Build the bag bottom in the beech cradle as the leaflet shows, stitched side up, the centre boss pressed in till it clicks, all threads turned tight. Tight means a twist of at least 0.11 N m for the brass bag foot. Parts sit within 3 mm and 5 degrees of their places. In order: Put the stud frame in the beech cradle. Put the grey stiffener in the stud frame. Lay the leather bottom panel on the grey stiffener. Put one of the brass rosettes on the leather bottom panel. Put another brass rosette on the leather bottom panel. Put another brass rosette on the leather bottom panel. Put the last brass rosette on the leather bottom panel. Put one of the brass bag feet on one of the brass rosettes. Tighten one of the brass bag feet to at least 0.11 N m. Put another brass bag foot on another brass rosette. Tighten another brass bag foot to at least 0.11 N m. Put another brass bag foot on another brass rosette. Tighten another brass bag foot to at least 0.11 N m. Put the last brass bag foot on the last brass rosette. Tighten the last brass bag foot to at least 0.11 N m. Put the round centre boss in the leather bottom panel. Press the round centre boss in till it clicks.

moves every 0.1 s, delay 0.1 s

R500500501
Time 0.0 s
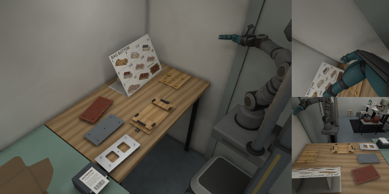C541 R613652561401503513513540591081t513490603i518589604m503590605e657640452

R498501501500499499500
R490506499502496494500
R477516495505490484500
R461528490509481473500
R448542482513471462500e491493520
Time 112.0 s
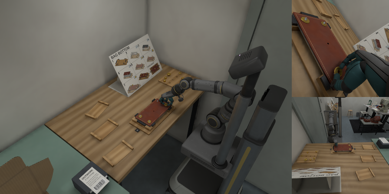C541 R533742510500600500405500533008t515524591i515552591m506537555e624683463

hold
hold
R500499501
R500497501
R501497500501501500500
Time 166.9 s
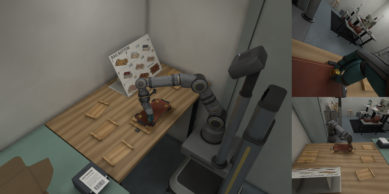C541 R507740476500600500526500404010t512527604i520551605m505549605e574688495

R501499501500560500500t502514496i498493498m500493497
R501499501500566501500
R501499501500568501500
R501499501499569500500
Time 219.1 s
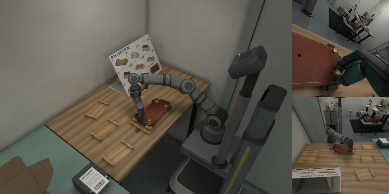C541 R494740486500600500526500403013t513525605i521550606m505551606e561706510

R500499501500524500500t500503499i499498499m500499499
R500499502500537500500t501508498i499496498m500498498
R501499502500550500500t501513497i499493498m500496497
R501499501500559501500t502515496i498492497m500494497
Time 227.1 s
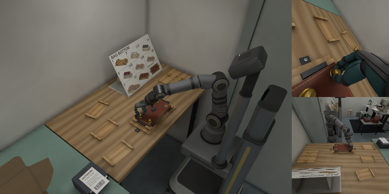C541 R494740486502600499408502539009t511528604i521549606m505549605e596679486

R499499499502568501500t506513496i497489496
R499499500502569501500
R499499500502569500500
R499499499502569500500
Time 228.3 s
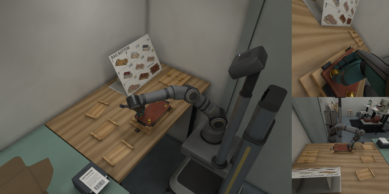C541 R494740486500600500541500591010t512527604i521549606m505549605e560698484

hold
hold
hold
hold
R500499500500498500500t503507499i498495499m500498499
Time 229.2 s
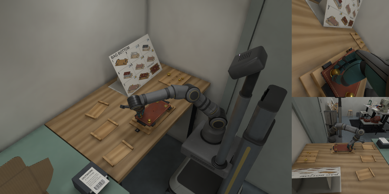C541 R494740486500600500535500594013t512525605i521551606m505550606e561697485

R500499500500453500500t500497500i500503500m500503500
R500499500500442500500t500497500i499506499m500506500
R501498500500437500500t500499500m500506500
R501499501500435500500i499502499m500504499
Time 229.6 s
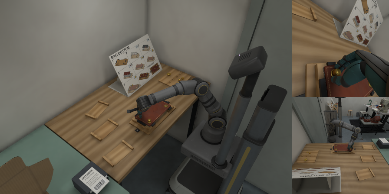C541 R494740486500600500483500599020t512522605i521555606m505555606e572688487

R501499501500434500500m500501500
R501499501500434500500m500499500
R501499501499434501500
R500499501499437501500
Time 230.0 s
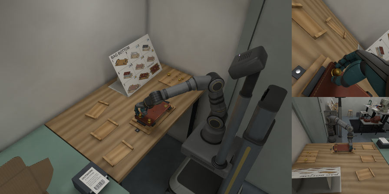C541 R494740485502600500421501561021t512523605i520556605m505556605e590680487

R499498502499440502500
R498497503499441502500
R498497503499440502500
R498497502499437502500
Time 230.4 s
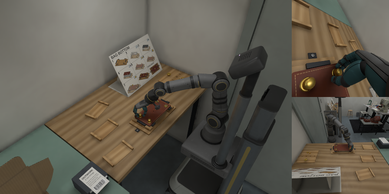C541 R495740485502600500400502505021t512523605i520556605m505557606e597679486

R498498501499435502500e473513545
R499498500499433501500
R500498501498433501500
R500499502499433500500
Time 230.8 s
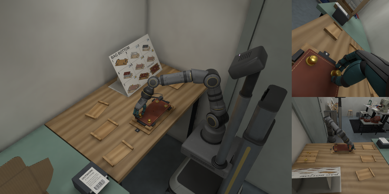C541 R494740485500600501428501431021t512523605i520556605m505556605e590682498

R500500502499433500500
R500501503500434499500
R500501502500434499500t501501500
R501502502500447499500
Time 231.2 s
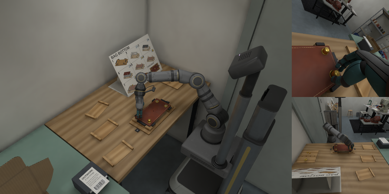C541 R494739486499600500495500400021t512522605i520556605m505556605e573694510

R501503501500467498500
R502502502
hold
hold
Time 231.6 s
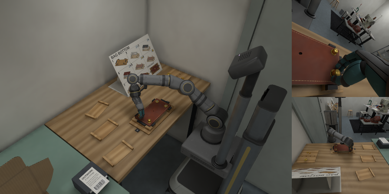C541 R494740486500600500531500405021t513523605i520556605m505556605e560706508

hold
R501500500500501500500t500504500i500497500m500496500
R500499500500502500500t500505500i500495500m500494500
R500499500500504500500t500505500i500495500
R500499500500505500500t500500499i500495500m500494500
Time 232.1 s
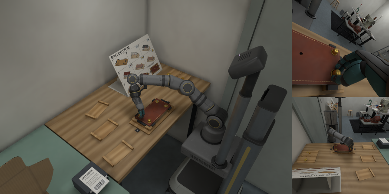C541 R494740486500600500531500405016t513525605i520554605m505553606e560706508

R501499500500509500500i500495500m500494500
R501499500500513500500i500495500m500499500
R501499501500525501500t500501500i500494500
R500499501500537501500t500504499i500498499m500496498
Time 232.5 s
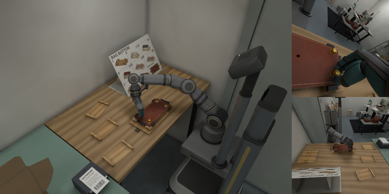C541 R494740486501600500523500403013t513523604i520549606m505549606e562704509

R501499501500550501500t501510498i499497498m500493497
R500499501500560500500t501514496i498495497m499490496
R501499502500565500500t502514496
R501499502499568500500
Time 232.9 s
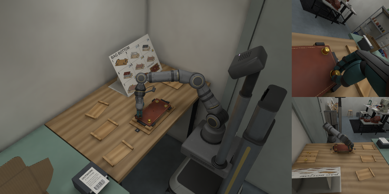C541 R494740485500600501483500401011t512525604i520547605m506548606e576692510

R501500502500569500500
R501500502500569501500
R501499502500566501500
R501499501500563501500
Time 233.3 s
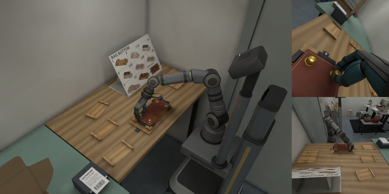C541 R494740486501600501415501448009t512526604i520547605m505548606e591681496

R501499501500560501500
R501500500500558501500
R500499500500559501500
R500499500501562501500
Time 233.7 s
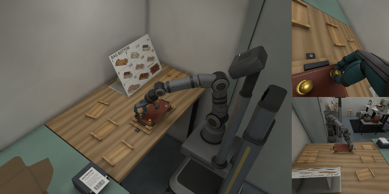C541 R494740486502600500400502507009t513526604i520548605m505548606e597678486

R499499500501566501500
R499499500502568501500t502511497i498493497
R499499500502569501500
R500499499502569501500
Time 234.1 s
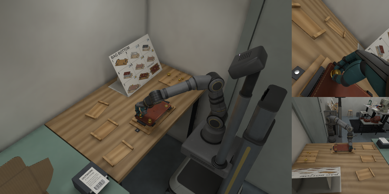C541 R494740486501600498435502576009t512527604i520548605m505549606e588681488

R500500499502569500500
R501500500502569500500
R501500499501561499500
R501500499501541499500
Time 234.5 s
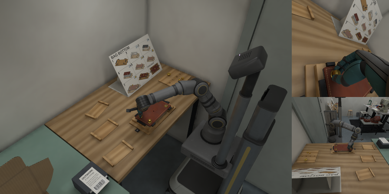C541 R494740486500600499506501600009t512526604i519548605m505548606e569690487

R501500499501521499500
hold
hold
hold
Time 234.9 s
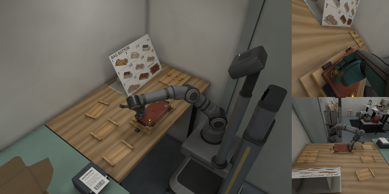C541 R494740486500600500541500591009t513526604i519548605m505548606e561698484

R500500499500498500500t501510497i499494498m500493497
R500499499500495500500t500504499i500498499m500497499
R500499499500489500500t500499500i500501500m500501500e507493505
R500500500500481500500
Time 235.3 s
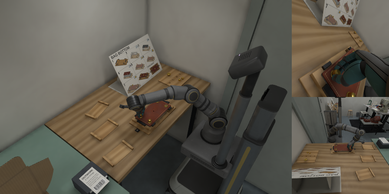C541 R494740486500600500540500592010t513526604i520548605m505548606e561697484

R500500500499466500500t500498500i499501500m500501500
R500499500499453500500t500497500i500502500m500502500
R500499500499442500500t500496500i500503500m500503500
R500499500500437500500t500497500m500503499
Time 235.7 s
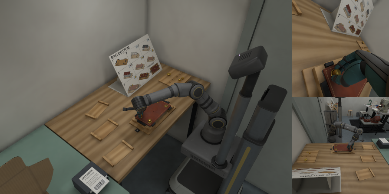C541 R494740486500600500516500599014t513525604i519551605m504551606e568691487

R501499501500435501500t500499500
R501499501500434501500t500501500i500501500
R501499501500434501500i500502500m500503500
R501499501500435500500m501502500
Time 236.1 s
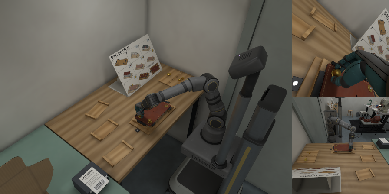C541 R494740486501600500448501586019t513522604i520553605m504554605e586681488

R500498502500437501500
R499497502499440502500
R498497503499441502500
R498497503499440502500
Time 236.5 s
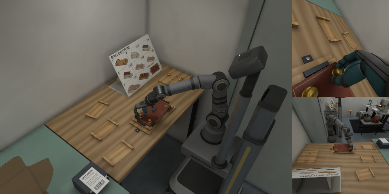C541 R495741485502600500402502520020t513523604i520555605m505556605e597678486

R497498502499438502500
R498498501498435501500e473515548
R498497500498434501500
R499497501497433500500
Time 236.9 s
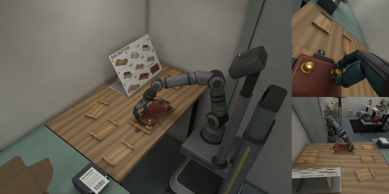C541 R494741486501600502411502454020t513523604i520555605m505556605e592680494

R500497502498433500500
R500499502498433499500
R500501502499434499500
R500501502499434499500
